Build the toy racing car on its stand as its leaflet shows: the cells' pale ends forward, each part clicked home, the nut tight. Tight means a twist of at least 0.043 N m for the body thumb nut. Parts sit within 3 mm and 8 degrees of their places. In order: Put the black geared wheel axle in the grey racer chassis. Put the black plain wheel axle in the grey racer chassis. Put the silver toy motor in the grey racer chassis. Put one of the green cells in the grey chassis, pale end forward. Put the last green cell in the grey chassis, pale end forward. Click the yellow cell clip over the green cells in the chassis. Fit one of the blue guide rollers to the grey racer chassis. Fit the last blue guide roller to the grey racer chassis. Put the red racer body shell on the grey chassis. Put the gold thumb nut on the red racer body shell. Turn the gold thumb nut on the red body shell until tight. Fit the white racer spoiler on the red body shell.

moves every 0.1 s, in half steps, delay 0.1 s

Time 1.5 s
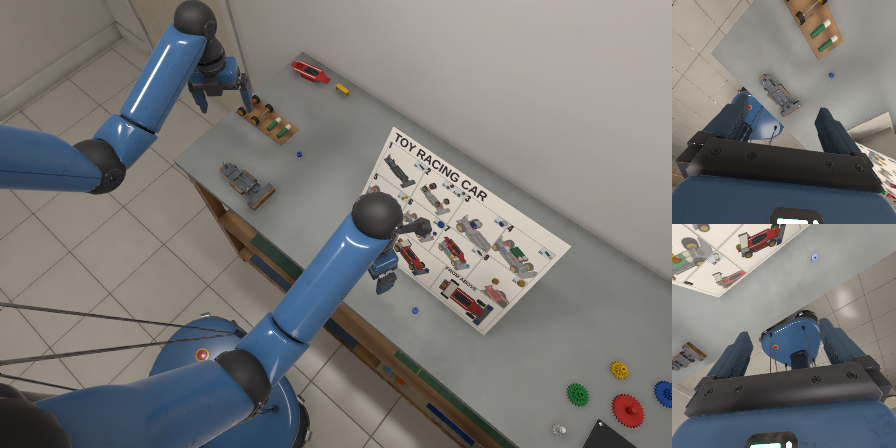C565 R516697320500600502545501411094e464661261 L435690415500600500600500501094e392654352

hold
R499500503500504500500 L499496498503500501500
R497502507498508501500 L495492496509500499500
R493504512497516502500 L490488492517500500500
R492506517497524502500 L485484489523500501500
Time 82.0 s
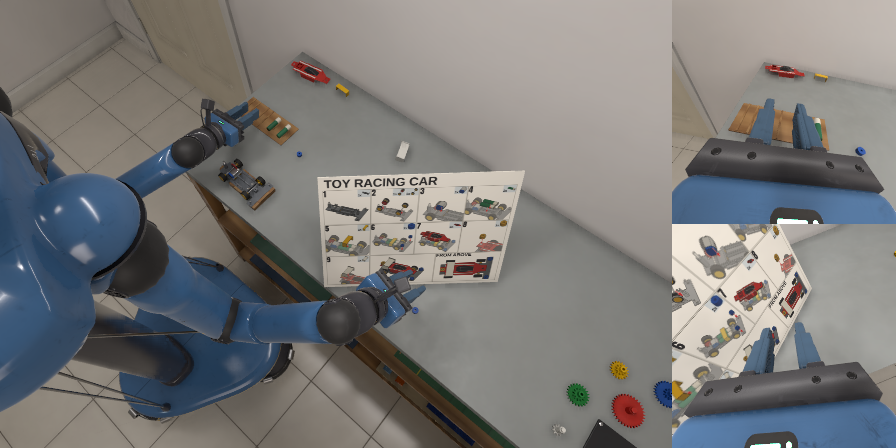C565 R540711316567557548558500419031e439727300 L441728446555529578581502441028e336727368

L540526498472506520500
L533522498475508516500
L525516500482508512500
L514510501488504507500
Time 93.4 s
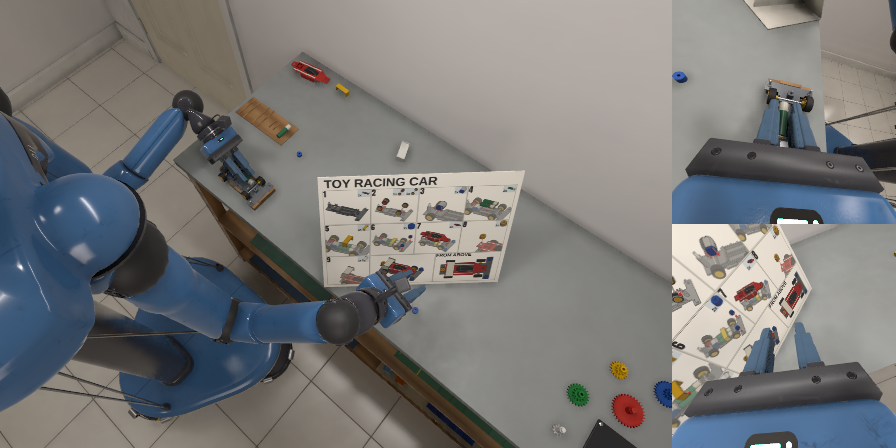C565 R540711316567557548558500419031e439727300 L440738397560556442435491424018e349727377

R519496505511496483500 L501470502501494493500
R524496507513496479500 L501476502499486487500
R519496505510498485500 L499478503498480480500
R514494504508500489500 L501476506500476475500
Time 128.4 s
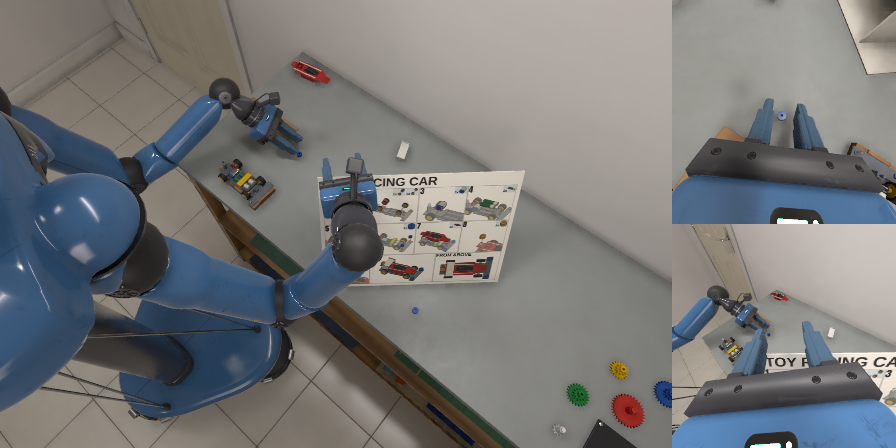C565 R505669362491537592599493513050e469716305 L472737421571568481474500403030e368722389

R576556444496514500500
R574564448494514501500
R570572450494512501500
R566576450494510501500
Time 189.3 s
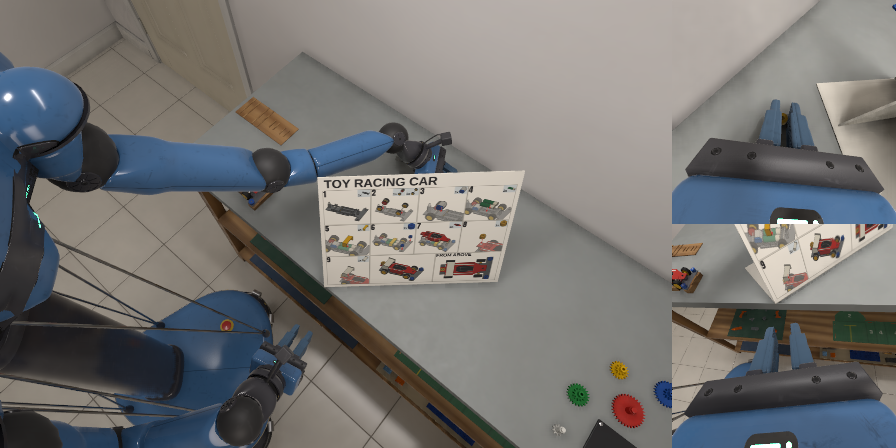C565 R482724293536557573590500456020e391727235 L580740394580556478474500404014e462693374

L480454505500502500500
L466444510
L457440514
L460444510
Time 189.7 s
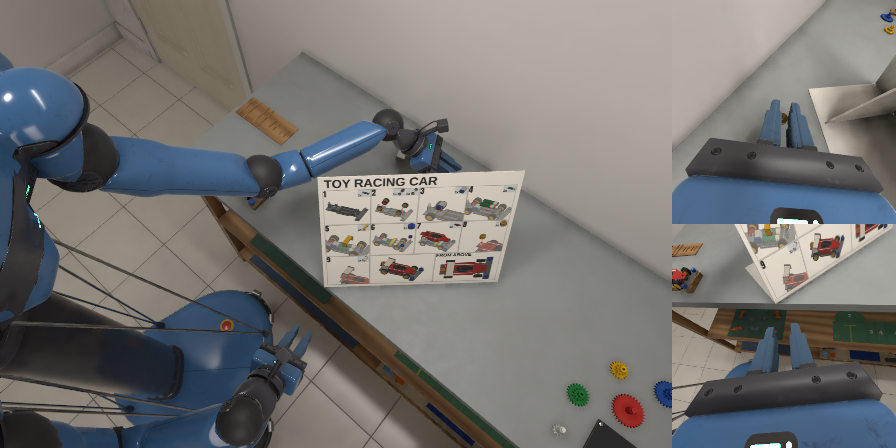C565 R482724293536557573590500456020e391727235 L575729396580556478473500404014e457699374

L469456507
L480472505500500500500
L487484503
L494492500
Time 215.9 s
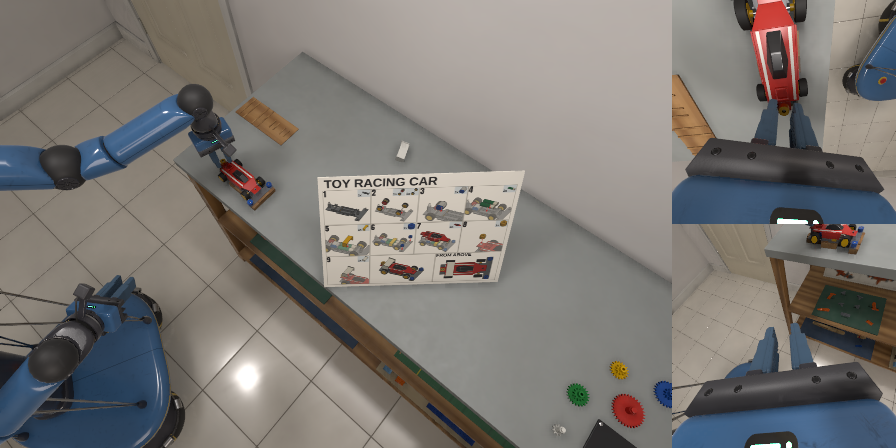C565 R381724321510557581599500487020e314727237 L422735408500600500421500438021e351689374

L498500499498390499500
L500498500498390499500
L500500500500398500500
L500500500500436500500
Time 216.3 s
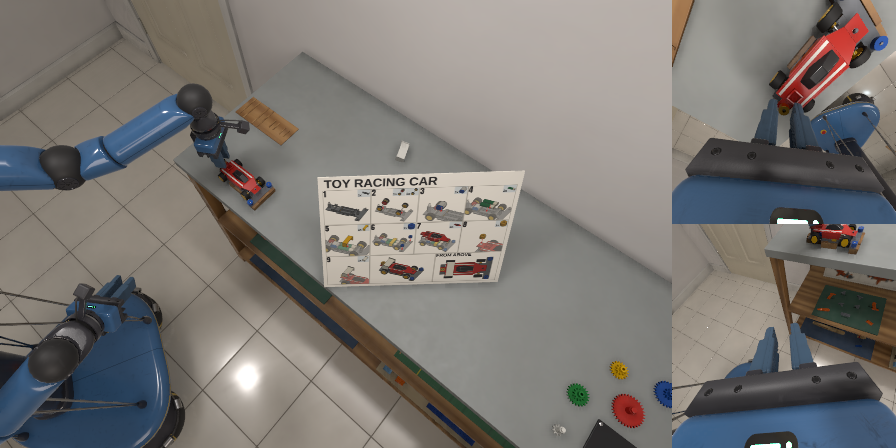C565 R381724321510557581599500487020e314727237 L422735408500600500483500401021e350690375

hold
hold
hold
L500500500500500500486
hold
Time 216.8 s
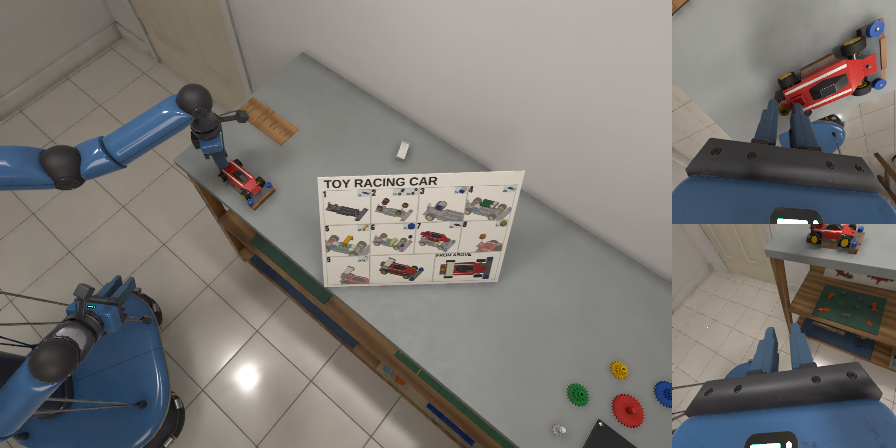C565 R381724321510557581599500487020e314727237 L422735408500600500521500402021e350690375

hold
hold
hold
hold
L500498500500526500500
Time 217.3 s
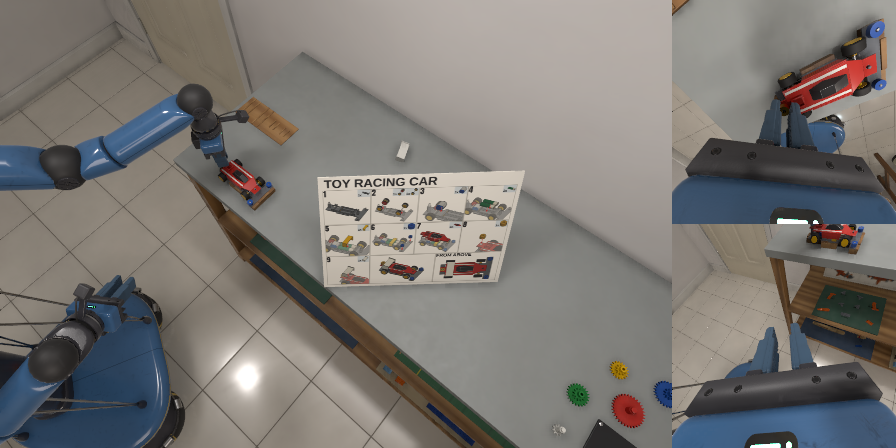C565 R381724321510557581599500487020e314727237 L422735408500600500521500402014e351690375

L500498500500570500500
L498498499500598500500
L498498499500608500500
L500498500500610500500
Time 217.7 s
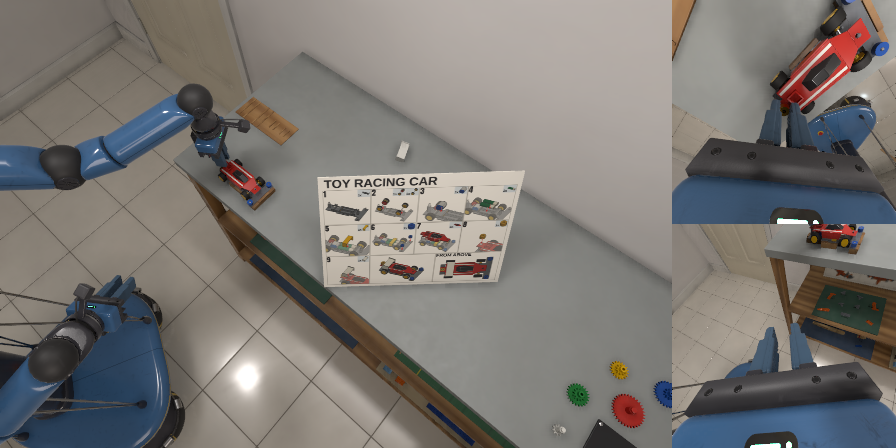C565 R381724321510557581599500487020e314727237 L422735408500600500477500403014e351690375

L500498500500610500500
L500498500500610500500
L500500500502610501500
L500500500502610501500
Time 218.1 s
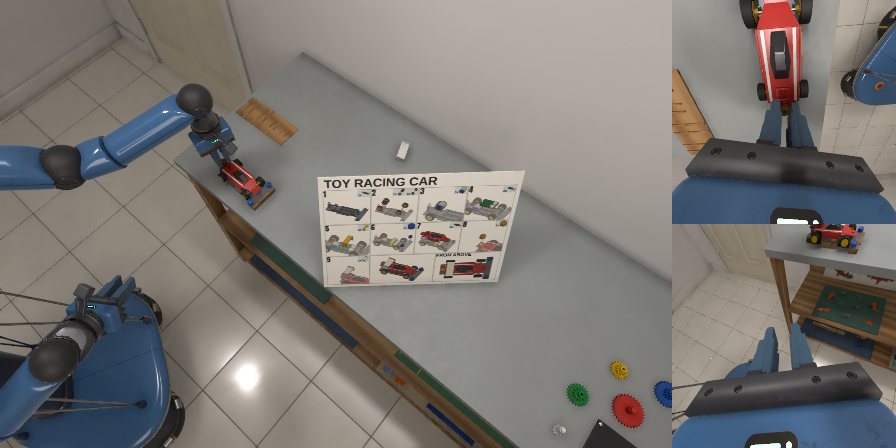C565 R381724321510557581599500487020e314727237 L422735408500600500413500451014e351689375

L498498499500610500500
L498498499500610500500
L500498500500608500500
L500498500500608500500
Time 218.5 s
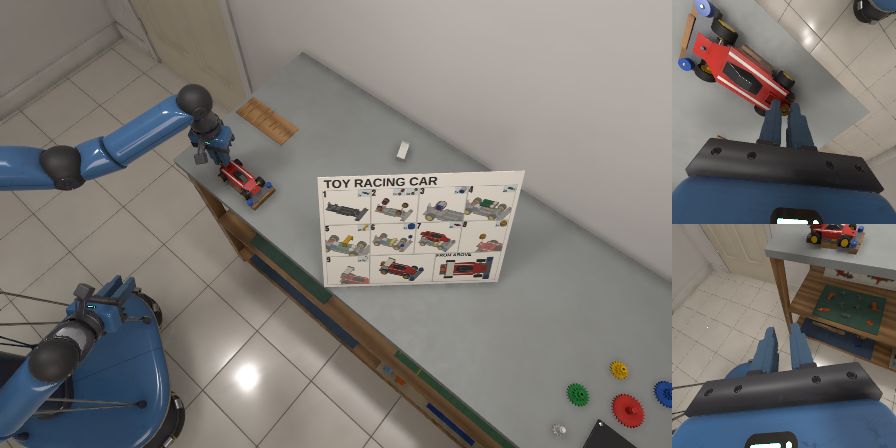C565 R381724321510557581599500487020e314727237 L422735408500600500405500532014e350690374

L500498500500610500500
L500500500500610500500
L500498500500610500500
L498498499500610500500
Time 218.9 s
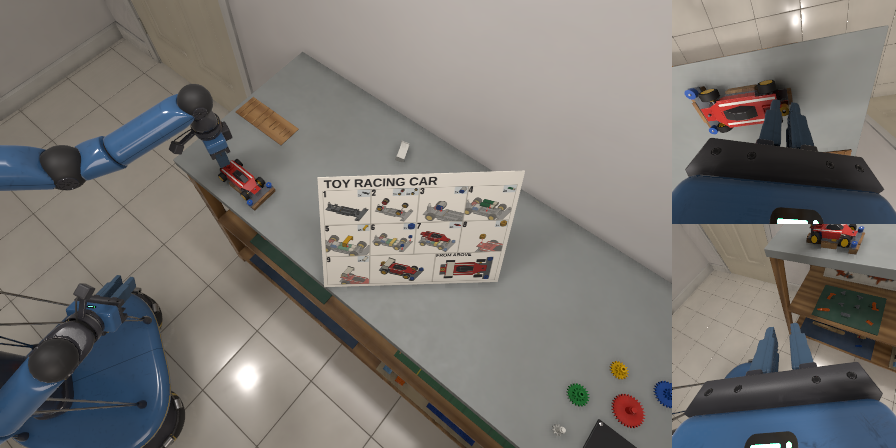C565 R381724321510557581599500487020e314727237 L422735408500600500460500591014e351690374

L498498499500610500500
L500500500500610500500
L500498500502610501500
L500498500502610501500
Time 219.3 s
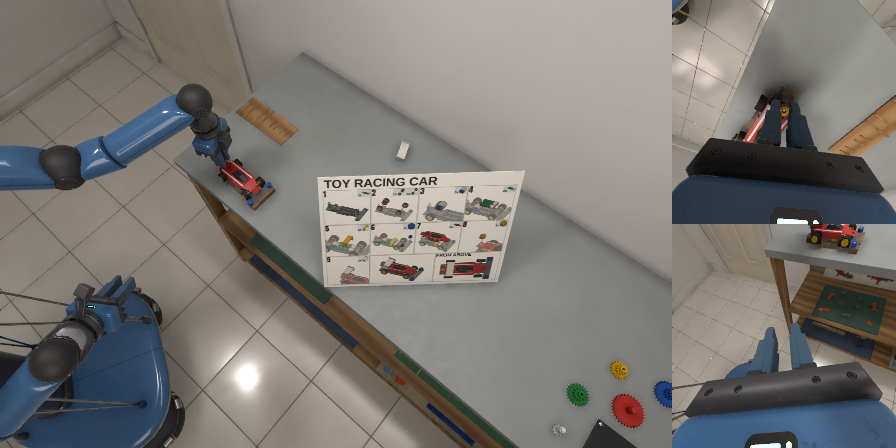C565 R381724321510557581599500487020e314727237 L422735408500600500541500591014e351690375

L500500500500610500500
L500500500500610500500
L498498499500610500500
L498498499500610500500
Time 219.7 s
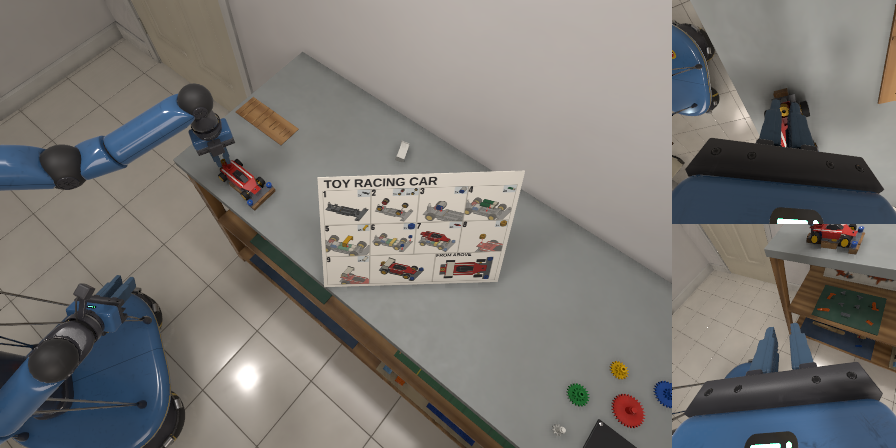C565 R381724321510557581599500487020e314727237 L422735408500600500595500531014e351689375

L500500500501610498500
L500500500501608498500
L500498500500608500500
L500498500500586500500
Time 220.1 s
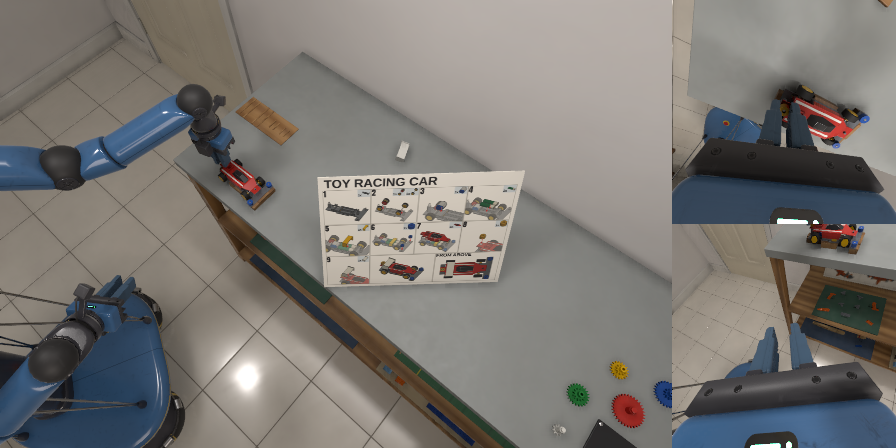C565 R381724321510557581599500487020e314727237 L422735408500600500592500460014e350690374

L500498500500542500500
hold
hold
hold
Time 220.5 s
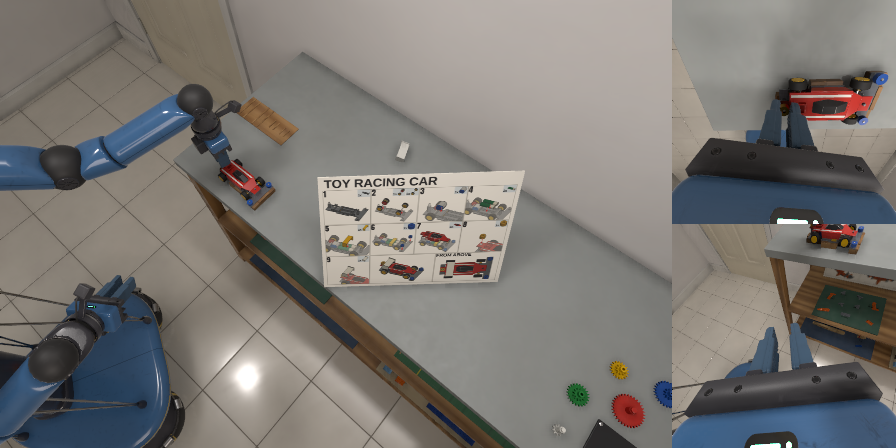C565 R381724321510557581599500487020e314727237 L422735408500600500562500421014e351690375

hold
L498498499
L498496499
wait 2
L500498500500500500514
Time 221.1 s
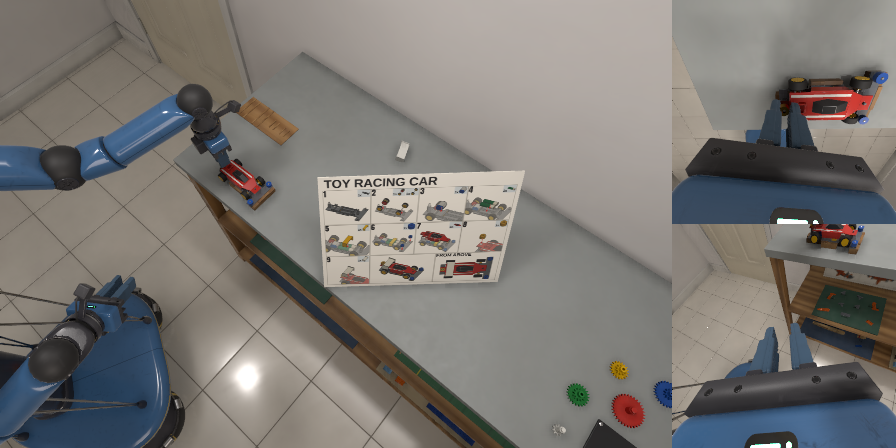C565 R381724321510557581599500487020e314727237 L422735408500600500562500422014e350690374

L500498500500500500508
hold
hold
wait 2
L498500499500492500500
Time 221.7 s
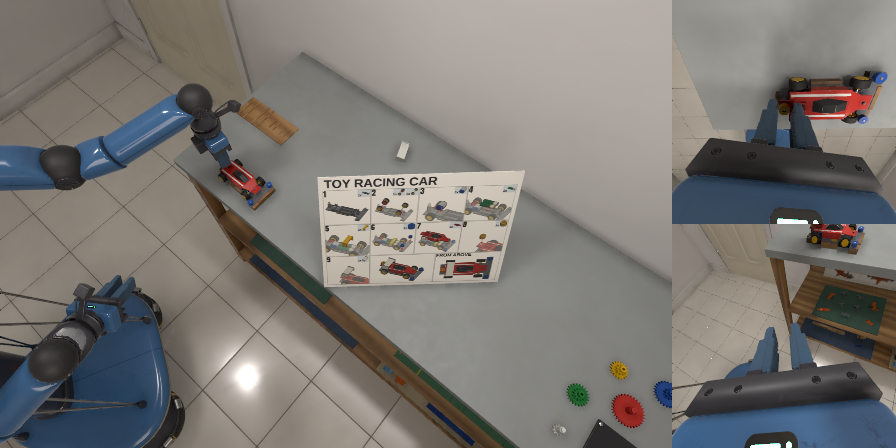C565 R381724321510557581599500488020e314727237 L422735408500600500562500422022e351690374

L498500499500454500500
L500500500500412500500
L500500500500394500500
L500498500500392500500
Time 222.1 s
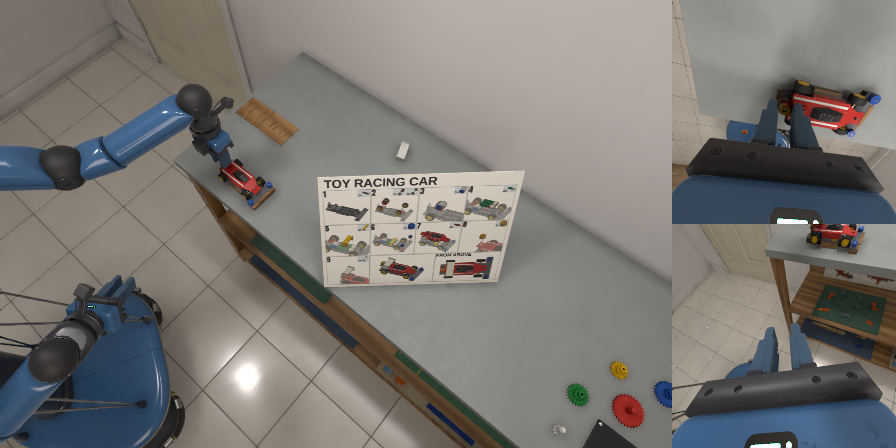C565 R381724321510557581599500487020e314727237 L422735408500600500585500447022e350690374

L500498500500390500500
L500500500500390500500
L498500499500390500500
L498500499501390498500
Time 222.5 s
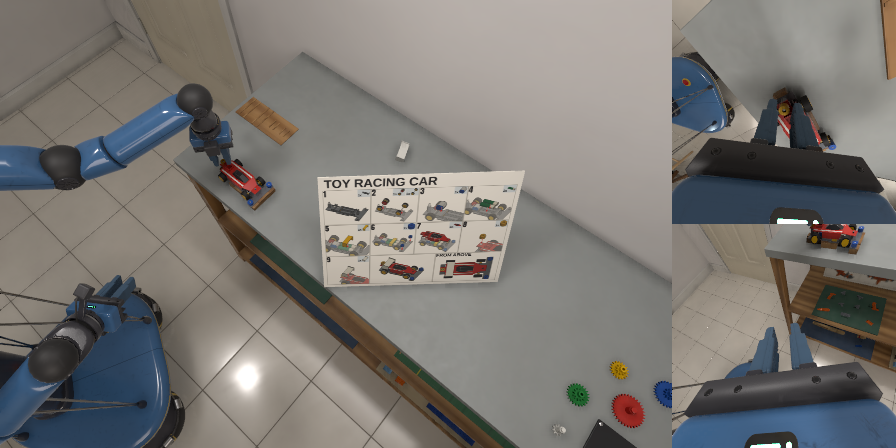C565 R381724321510557581599500487020e314727237 L422735408500600500599500517022e351689374

L500500500501390498500
L500498500498390499500
L500498500498392499500
L500500500500392500500
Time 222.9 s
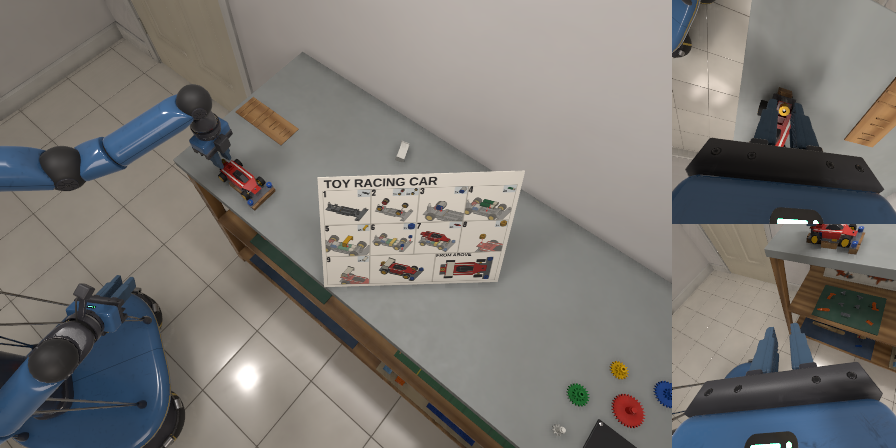C565 R381724321510557581599500487020e314727237 L422735408500600500545499589022e350690374

L500500500500390500500
L500498500498390499500
L500498500498390499500
L500500500500390500500
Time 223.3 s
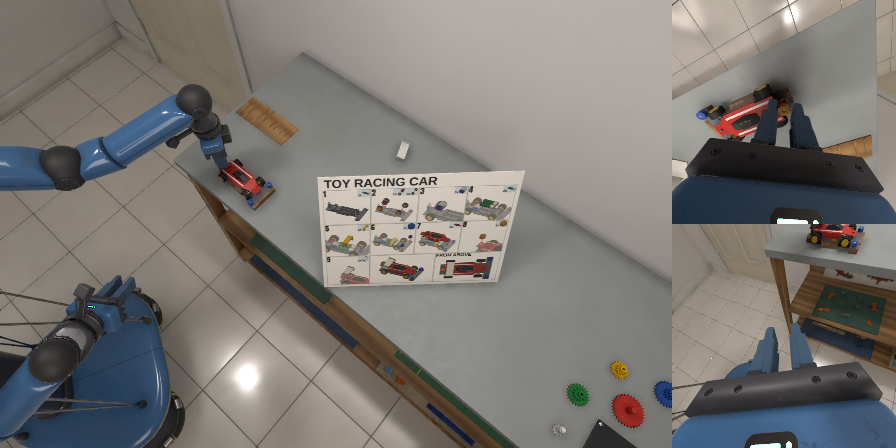C565 R381724321510557581599500487020e314727237 L422735408500600500464500593022e350690374

L500500500500390500500
L500500500500390500500
L500498500498390499500
L498498499498390499500
